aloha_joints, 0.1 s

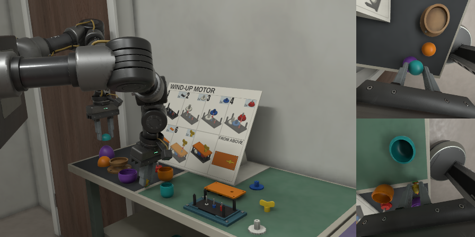R joints 93 10 -114 93 -56 13 47, 483 -36 831, -16 21 -96, -80 -60 0, 18. L joints 108 44 -120 139 -69 -4 -59, 370 285 894, 0 0 -100, -86 -50 0, 38. Torso joints 704. Camera 404 -1105 1271, 17 96 -23, 98 -18 -6
[1.886, 0.764, -2.093, 2.422, -1.200, -0.072, -1.028, 0.34, 1.629, 0.182, -1.984, 1.618, -0.972, 0.223, 0.815, 0.16, 0.704]

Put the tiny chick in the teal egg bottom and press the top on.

[1.886, 0.763, -2.092, 2.422, -1.200, -0.072, -1.027, 0.29, 1.568, 0.271, -1.933, 1.591, -0.900, 0.297, 0.799, 0.13, 0.704]
